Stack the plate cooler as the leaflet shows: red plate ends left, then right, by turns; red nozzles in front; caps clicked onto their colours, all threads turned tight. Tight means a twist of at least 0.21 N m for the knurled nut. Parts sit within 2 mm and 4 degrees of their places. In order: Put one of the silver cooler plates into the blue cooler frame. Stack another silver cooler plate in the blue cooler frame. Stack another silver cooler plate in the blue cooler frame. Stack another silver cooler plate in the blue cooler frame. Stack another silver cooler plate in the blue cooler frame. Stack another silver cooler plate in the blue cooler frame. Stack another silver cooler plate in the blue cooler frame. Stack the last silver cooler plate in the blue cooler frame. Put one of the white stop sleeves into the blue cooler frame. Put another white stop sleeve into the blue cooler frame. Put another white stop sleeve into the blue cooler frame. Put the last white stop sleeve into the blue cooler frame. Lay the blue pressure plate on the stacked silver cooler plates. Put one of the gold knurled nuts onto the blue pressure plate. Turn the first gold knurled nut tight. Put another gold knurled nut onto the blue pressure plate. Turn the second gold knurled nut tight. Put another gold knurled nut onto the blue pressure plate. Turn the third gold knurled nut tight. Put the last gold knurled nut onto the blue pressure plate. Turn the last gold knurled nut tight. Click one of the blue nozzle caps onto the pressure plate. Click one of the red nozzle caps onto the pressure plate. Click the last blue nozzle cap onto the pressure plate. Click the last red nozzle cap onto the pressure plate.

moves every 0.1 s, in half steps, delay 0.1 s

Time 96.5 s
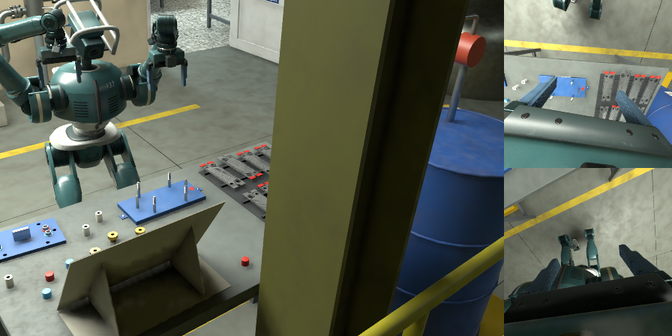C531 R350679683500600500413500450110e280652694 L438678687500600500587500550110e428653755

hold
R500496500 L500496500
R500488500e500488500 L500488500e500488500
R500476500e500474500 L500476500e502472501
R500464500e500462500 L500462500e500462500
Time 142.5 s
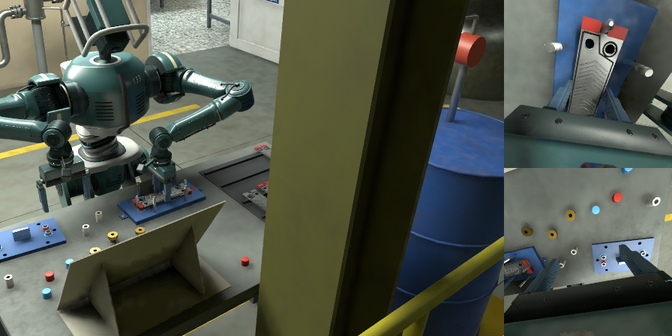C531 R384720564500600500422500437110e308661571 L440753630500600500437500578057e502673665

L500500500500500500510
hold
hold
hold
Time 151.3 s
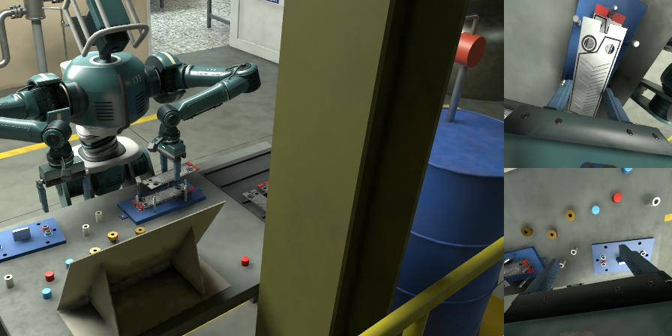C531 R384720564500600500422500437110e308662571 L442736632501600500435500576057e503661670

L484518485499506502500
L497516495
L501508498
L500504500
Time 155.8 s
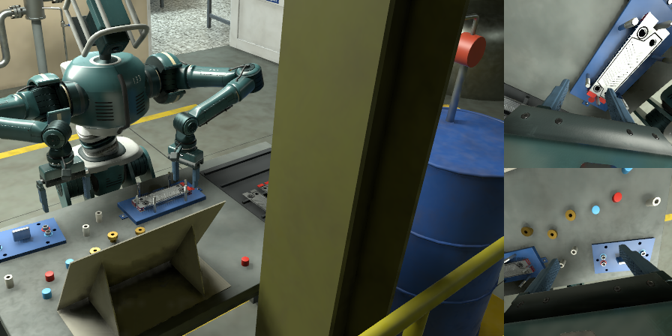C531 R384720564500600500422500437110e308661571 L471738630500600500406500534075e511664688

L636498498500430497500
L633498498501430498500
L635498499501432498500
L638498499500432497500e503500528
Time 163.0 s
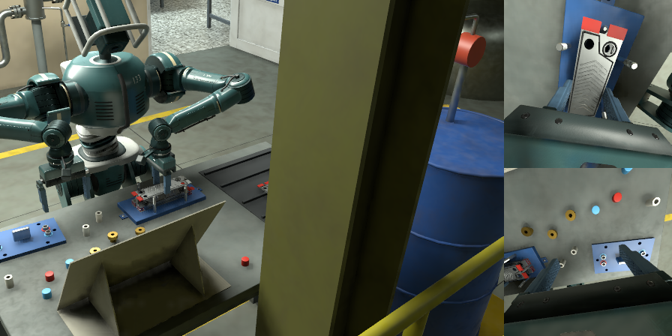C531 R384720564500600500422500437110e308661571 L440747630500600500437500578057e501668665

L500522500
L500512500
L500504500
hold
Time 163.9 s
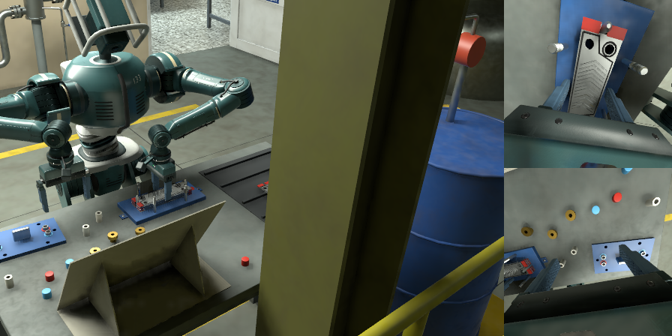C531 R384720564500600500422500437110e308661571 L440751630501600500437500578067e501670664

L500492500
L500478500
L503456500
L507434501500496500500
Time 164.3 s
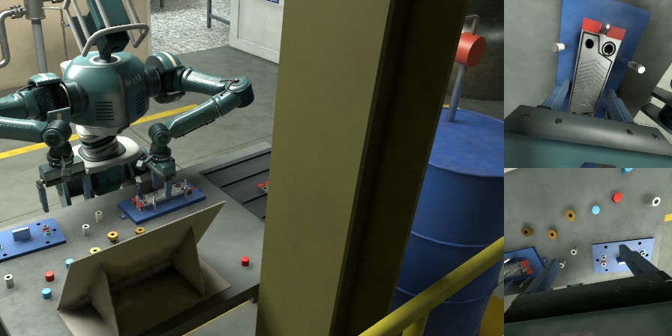C531 R384720564500600500422500437110e308661571 L440746630500600500437501578067e502667666

L526434503500488500500
L552456506500478500500
L584478511500464500500
L609492514500452500500e538494596
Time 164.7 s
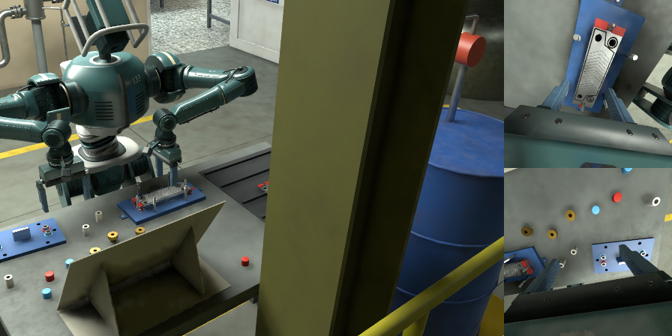C531 R384720564500600500422500437110e308661571 L448736631501600499428501569067e507662678

L625500517500446500517e535500606
L633500518501442498500e527508602
L634500519501442498500e518510592
L634500516500442500500e509510577
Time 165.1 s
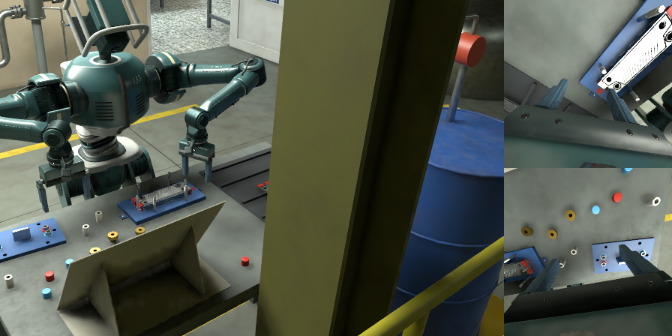C531 R384720564500600500422500437110e308661571 L480735635500600500404500529084e513663700

L635500518500440500500
L634500519501442498500
L635500518501442498500
L634500516501442498500
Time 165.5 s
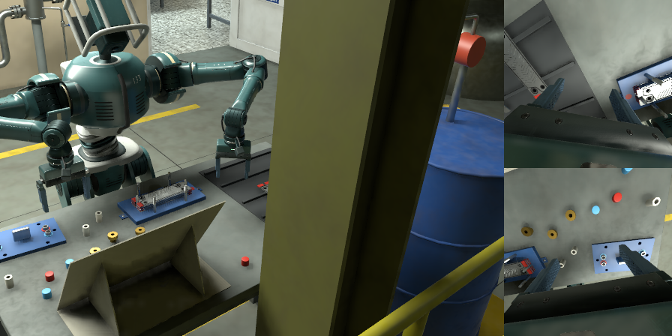C531 R384720564500600500422500437110e308661571 L509735639500600500401500484084e514666713

L631500517500442497500
L622500515500446497500e501502496
L604506512501456498500e500498487
L575514507500468497500
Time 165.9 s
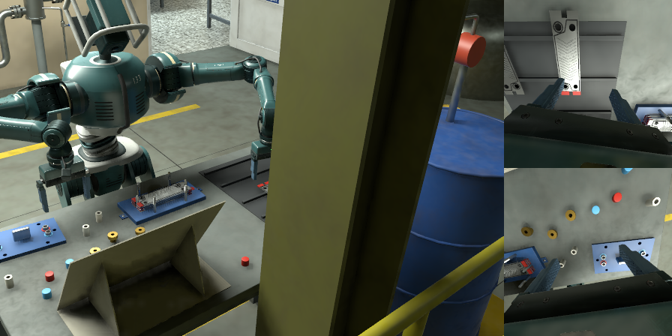C531 R384720564500600500422500437110e308661571 L536735643499600500416500446084e514667713

L544524503500480497500
L520532501
L506530499
L498518499500500500500
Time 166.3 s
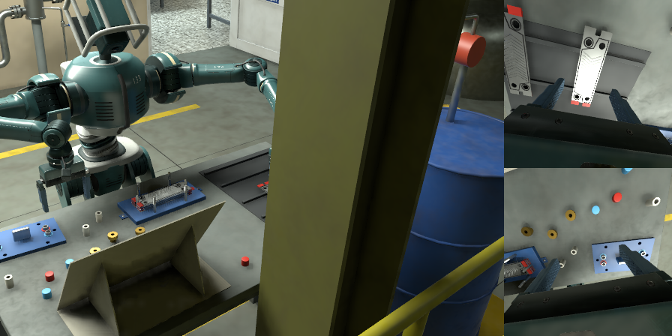C531 R384720564500600500422500437110e308661571 L542741643500600500421500439084e515669711

L498508499
hold
hold
hold
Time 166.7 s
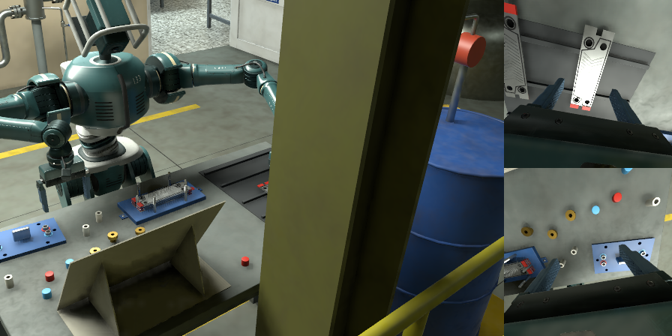C531 R384720564500600500422500437110e308661571 L542743643500600500421500439084e515670711

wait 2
L500510500500500500485
L500522500
L500536500
L501542498
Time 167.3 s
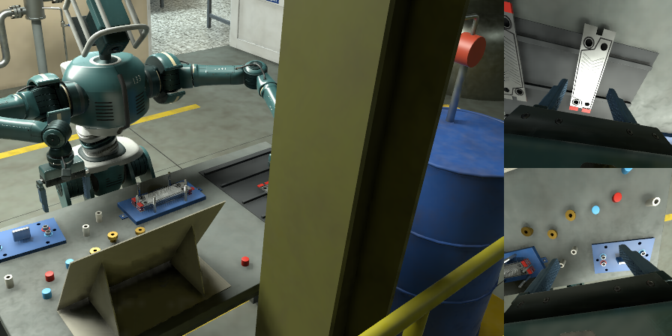C531 R384720564500600500422500437110e308661571 L542748643500600500421500439069e515671710

L502540501
L500532500498502499500
L500528500
L500524500500500500500
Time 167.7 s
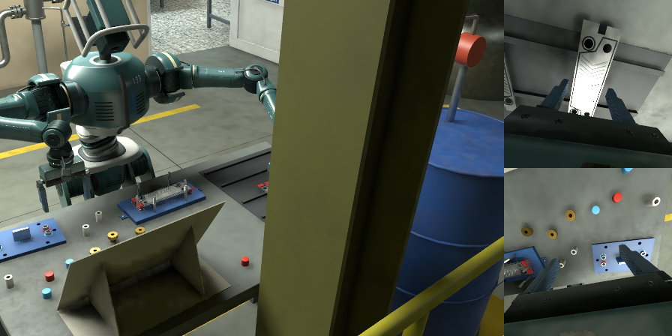C531 R384720564500600500422500437110e308661571 L542755643500600500421500439069e515674709

L500514500
L500506500
hold
hold
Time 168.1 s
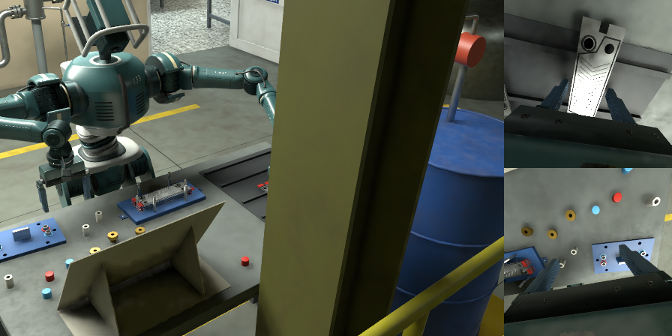C531 R384720564500600500422500437110e308661571 L542757643500600500421500439069e515675708

hold
L500500500500500500484
hold
hold
hold
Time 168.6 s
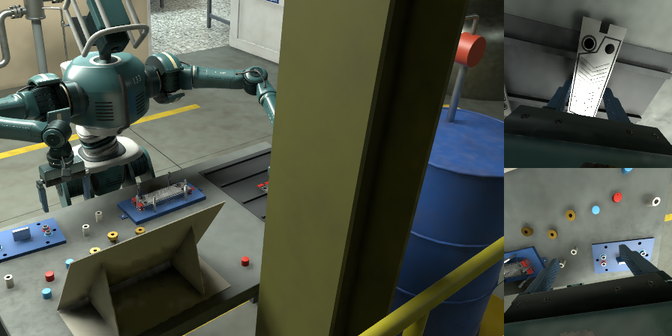C531 R384720564500600500422500437110e308661571 L542757643500600500421500439057e515675708

hold
L500500500500500500495
L500490500
L500476500
L497454497
L491432498500504500500
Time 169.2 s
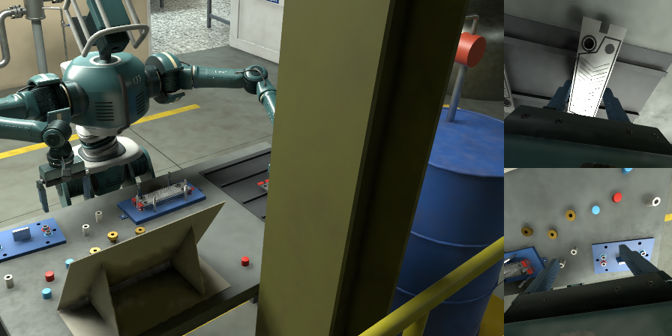C531 R384720564500600500422500437110e308661571 L542752643500600500421500439057e515673710

L474432497500512500500
L449450492500522500500
L419472488502534501500e497480513
L392484487502548501500e498482506
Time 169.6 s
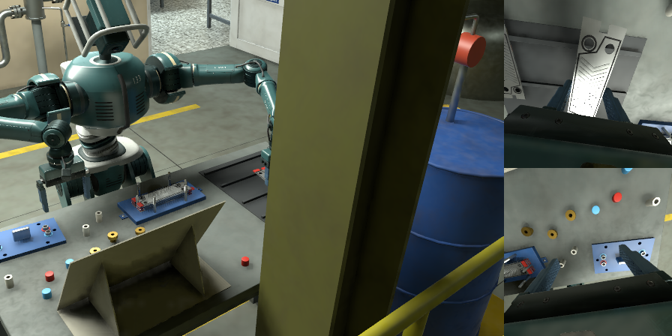C531 R384720564500600500422500437110e308662571 L531740642501600500412501453057e514669713

L375490483500554500500e498486499
L367494482499558502500e500492484
L365494482500560503500e500490472
L365494482500558503500e498488455
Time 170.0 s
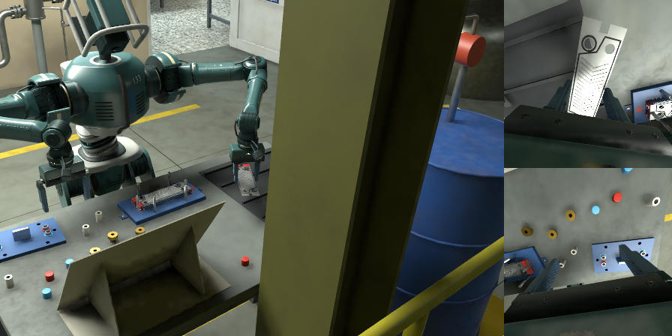C531 R384720564500600500422500437110e308661571 L499738638501600500400501500057e514666710

L365492482502558501500
L363492481502560501500
L366494481500558503500
L366494481499558502500
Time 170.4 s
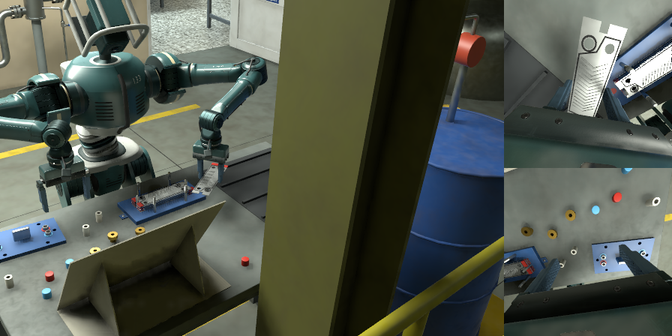C531 R384720564500600500422500437110e308661571 L469737634501600500410500543057e513663695

L367494482499558502500e470484398
L375492483502554501500
L393496485502546501500
L422504491500534503500
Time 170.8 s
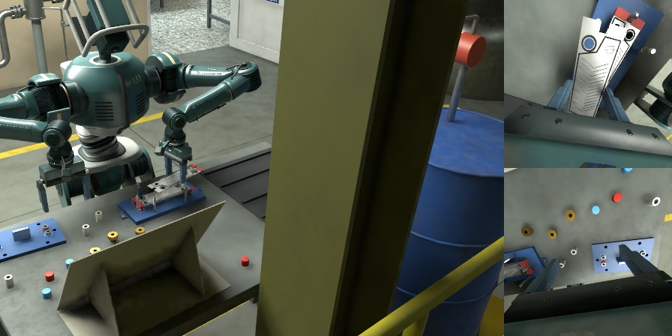C531 R384720564500600500422500437110e308661571 L446736631501600501430500572057e505661673

L454510493499520502500
L480516496499508502500
L494518498
L500512500
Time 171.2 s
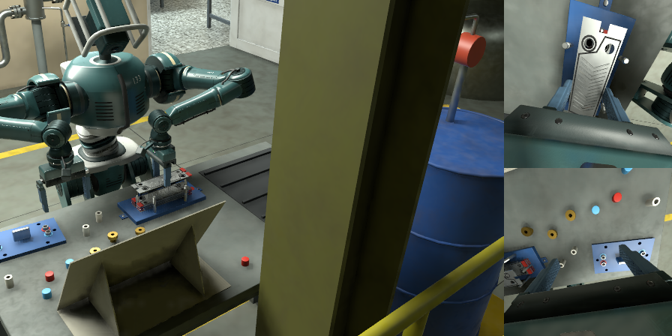C531 R384720564500600500422500437110e308661571 L440739630500600500438500578057e502663667

hold
hold
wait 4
L500504500
L500510500
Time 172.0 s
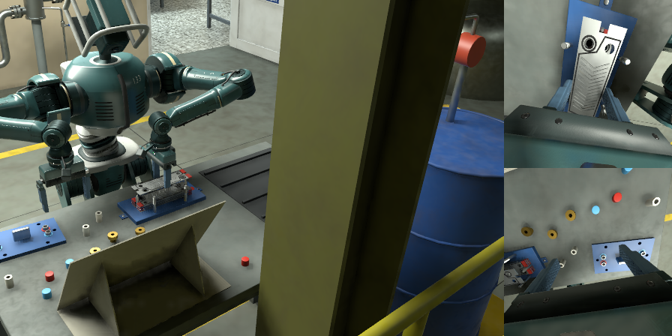C531 R384720564500600500422500437110e308661571 L440740630500600500437500578057e502663667

L498516499
L498518499
L500518500
L500518500500502500500
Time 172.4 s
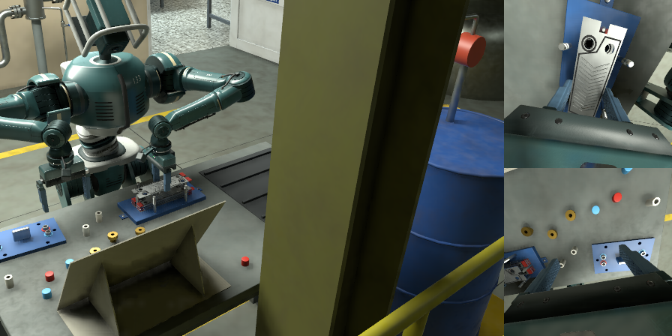C531 R384720564500600500422500437110e308661571 L440744630500600500437500578057e502666666

L499522502
L502526501
L502522501
L500516500
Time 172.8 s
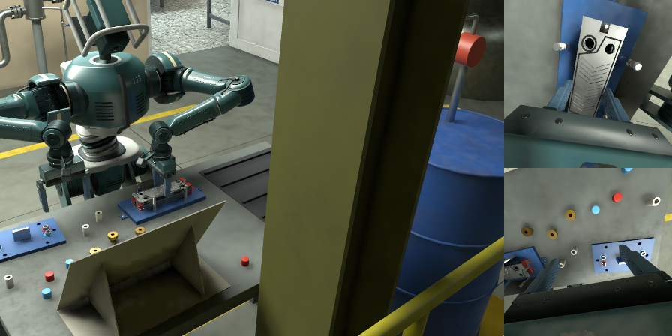C531 R384720564500600500422500437110e308661571 L440749630500600500438500578057e502669665

L498508499
hold
L500500500
hold
L500500500500500500510
hold
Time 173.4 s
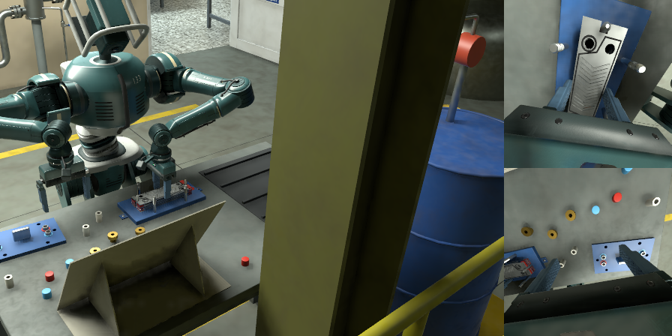C531 R384720564500600500422500437110e308661571 L440750630500600500438500578057e502670665

hold
hold
L500498500
L500484500
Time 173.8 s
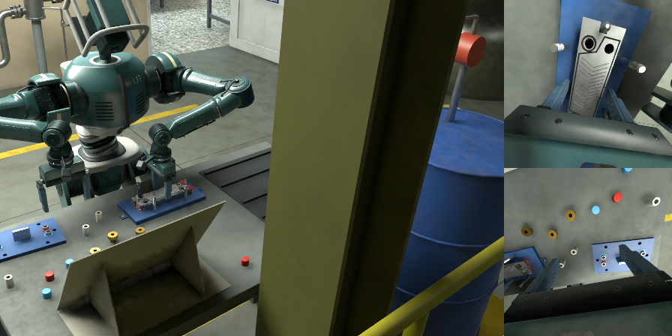C531 R384720564500600500422500437110e308661571 L440750630500600500438500578067e502670665

L502468501e501474506
L506446502500498500500
L515434504500494500500
L540448512500486500500
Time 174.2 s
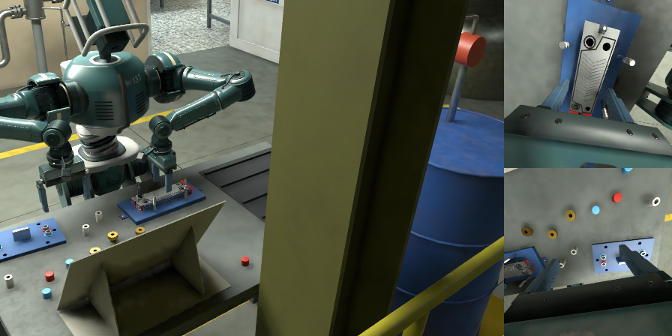C531 R384720564500600500422500437110e308661571 L442738631500600500435500576067e503663669

L566472520500478500500
L595490529500468500500
L619498535501460498517
L628500540501456498500e533506627
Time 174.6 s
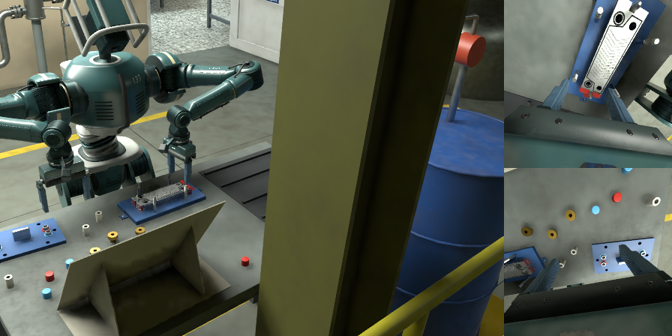C531 R384720564500600500422500437110e308661571 L461735636500600500420500560068e511662689

L629500541500456500500e518508623
L630500539500456500500e509514616
L629500538501456498500e502516599
L632502538501456498500e496518584
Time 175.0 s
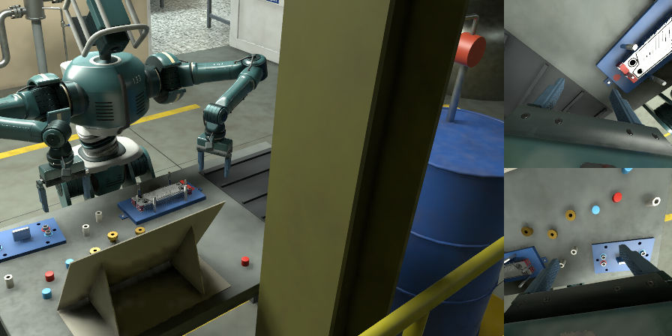C531 R384720564500600500422500437110e308661571 L493735646500600500404500527084e514665715

L633502539501456498500e491512571
L630500539501456498500
L630498539501456498500
L632500538501456498500
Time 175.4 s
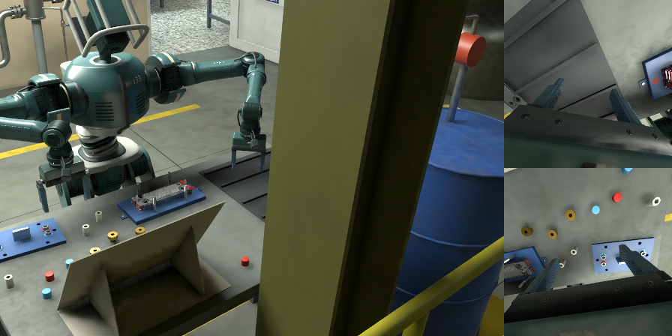C531 R384720564500600500422500437110e308662571 L518735654500600500400500497084e512668728

L630500537501456498500
L632500538501456498500
L632500538500456497500e504500485
L633500536500456497500e508496468
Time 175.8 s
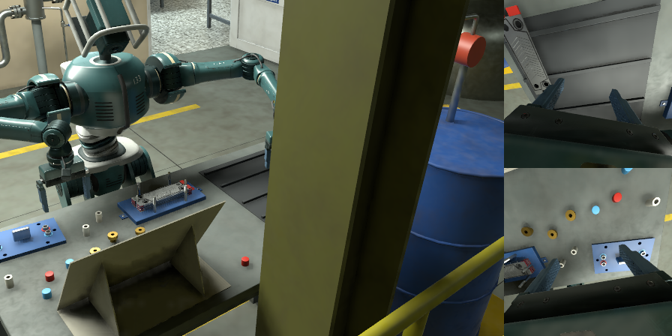C531 R384720564500600500422500437110e308662571 L551735663499600500408499460084e512669728

L627500534501458498500e510500454
L612502530501462498500e509502445
L592506523500470497500
L563516515501480496500
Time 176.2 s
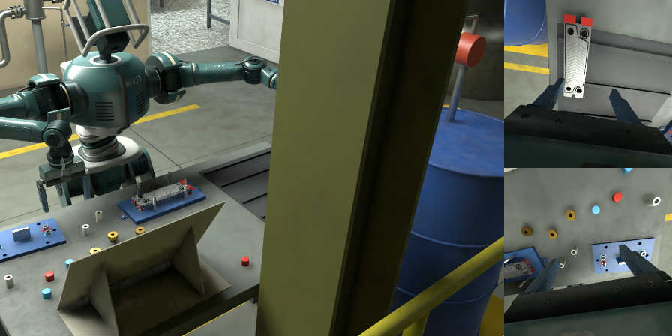C531 R384720564500600500422500437110e308662571 L571736670499600500420499439084e514670717

L533528507501490498500
L514532499501496498500
L505526497
L501516498
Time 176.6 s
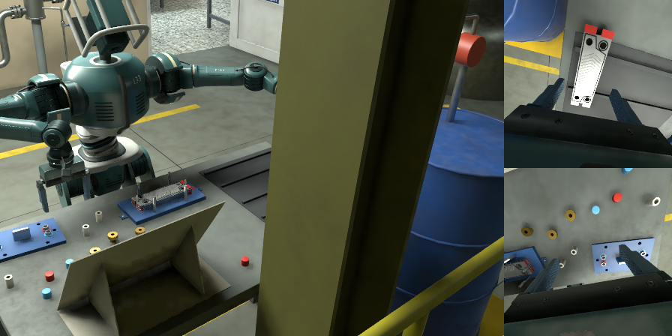C531 R384720564500600500422500437110e308662571 L576742671500600501424500435084e515673712

hold
hold
hold
hold
L501510498498500499485
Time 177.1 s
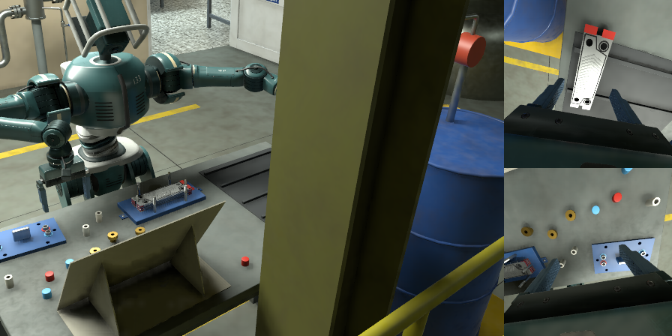C531 R384720564500600500422500437110e308662571 L576743671500600500424500435084e515674712

L501522498
L498536499500502500500
L500544497
L501542498
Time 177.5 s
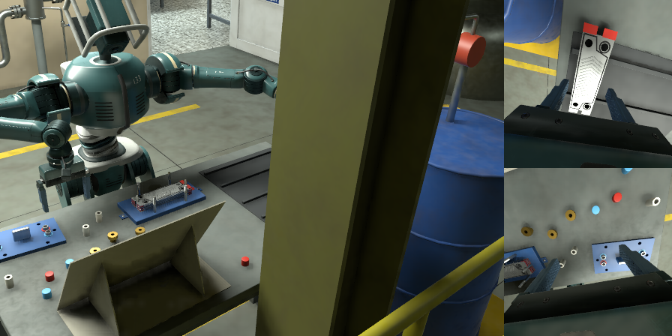C531 R384720564500600500422500437110e308662571 L576751670500600500423500436069e515677711

L501534498
L500526500
L500522500
L500514500
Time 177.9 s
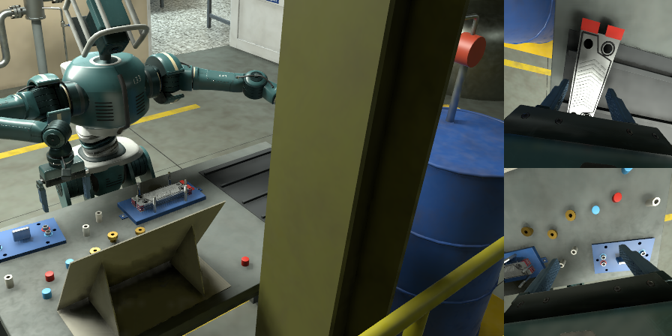C531 R384720564500600500422500437110e308662571 L576756670500600500423500436069e515680709

L500506500
L500502500
hold
hold
hold
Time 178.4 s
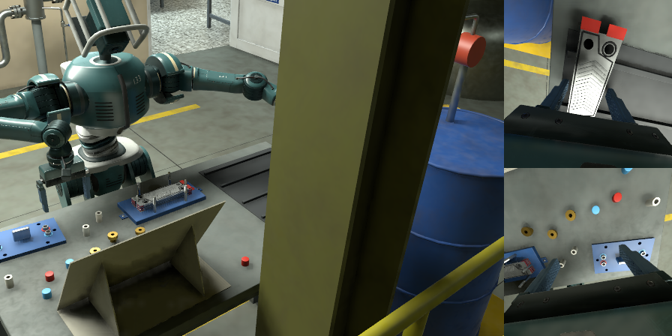C531 R384720564500600500422500437110e308662571 L576757670500600500423500436069e515681709

L500500500500500500484
hold
hold
hold
hold
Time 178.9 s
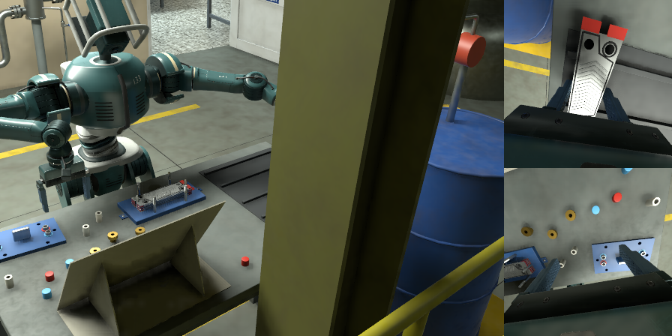C531 R384720564500600500422500437110e308662571 L576757670501600500423500436057e515681709

L500500500499500502495
L500490500
L500476500
L496460499501502498500
L485448496500506500500
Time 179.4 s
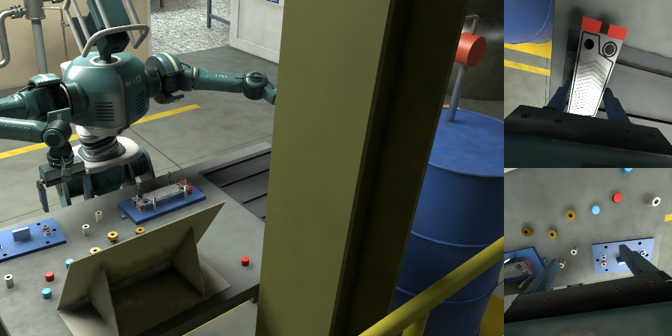C531 R384720564500600500422500437110e308662571 L576752670500600500423500437057e515678710

L464452491500512500500
L436472481500522500500
L406486473499530502500
L386490466500538503500
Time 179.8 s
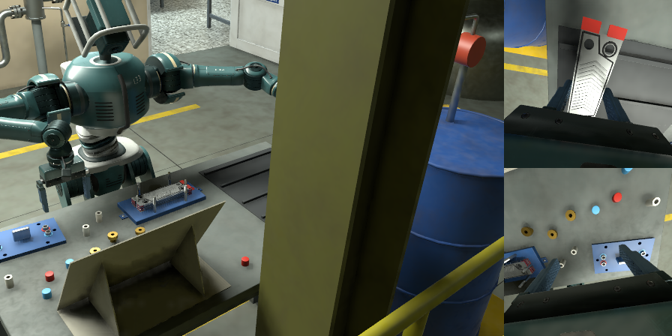C531 R384720564500600500422500437110e308662571 L566745667501600500415501447057e514673722

L373490463500542503500e491486539
L368490462500544503500e493488528
L368488462499544502500e496492515
L368490462499544502500e499494502
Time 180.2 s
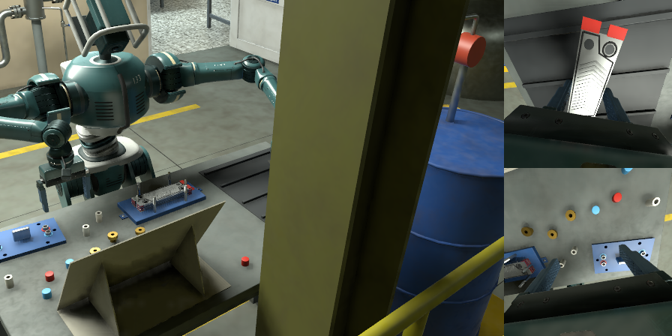C531 R384720564500600500422500437110e308661571 L534743658501600499402501480057e512670728

L368490459500544503500e503492487
L367490461502544501500e506490474
L370488461502544501500e509486458
L370488461500544503500e508484442
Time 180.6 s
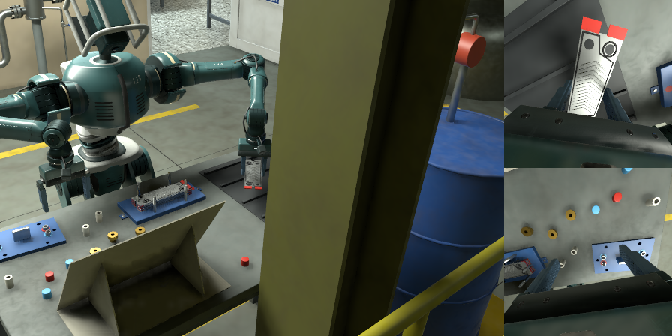C531 R384720564500600500422500437110e308661571 L506740650501600500401501513057e513668723

L368490459500544503500
L367490461499544502500
L367488461500544500500
L370488461500544500500e490478386
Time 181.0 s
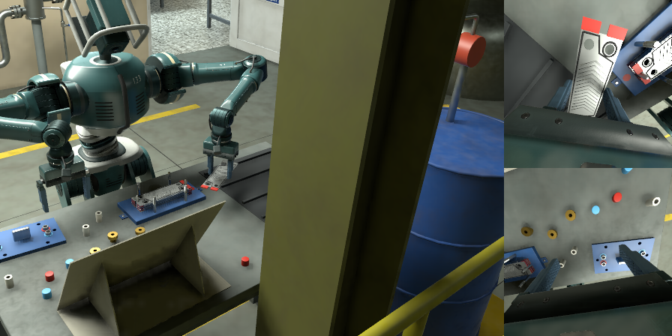C531 R384720564500600500422500437110e308662571 L477738642501600499411501545057e514665705

L370490461500544503500e479478380
L372490460500542503500e464486373
L381492465500538503500e458490383
L402494472499532502500
